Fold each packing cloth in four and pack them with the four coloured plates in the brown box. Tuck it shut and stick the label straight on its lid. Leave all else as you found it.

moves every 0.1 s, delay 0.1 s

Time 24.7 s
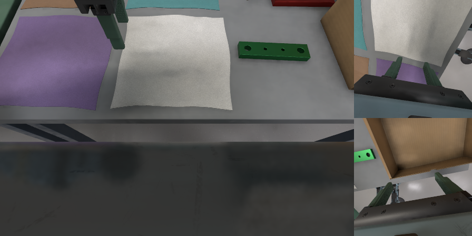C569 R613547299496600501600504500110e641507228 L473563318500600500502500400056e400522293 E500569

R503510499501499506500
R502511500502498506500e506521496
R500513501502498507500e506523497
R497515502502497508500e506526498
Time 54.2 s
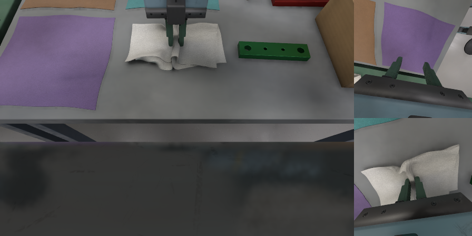C569 R498579329500600500600500501013e568509300 L426550319500600500502500400055e371513266 E500569

R501502500500500500494
R501502500500500500494
R500502500500500500494
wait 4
R501498500
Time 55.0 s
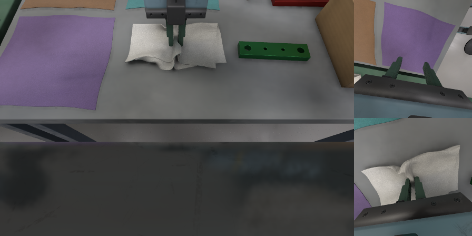C569 R498579329500600500600500502011e568509300 L426550319500600500502500400055e371513266 E500569

R501494500
R500486500
R500479499
R500476499
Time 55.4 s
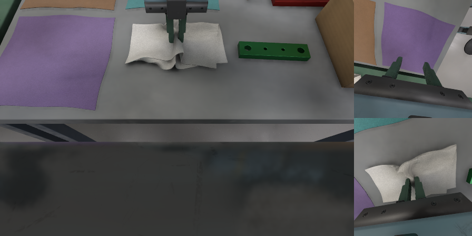C569 R498573329500600500600500502011e569507299 L426550319500600500502500400055e371513266 E500569

R500476499
R500476499e498486495
R500475499
R499475498
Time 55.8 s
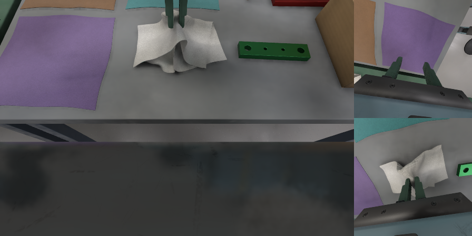C569 R498562328500600500600500502011e569502297 L426550319500600500502500400055e371513266 E500569

R500476497
R500476496
R500475496
R500476495
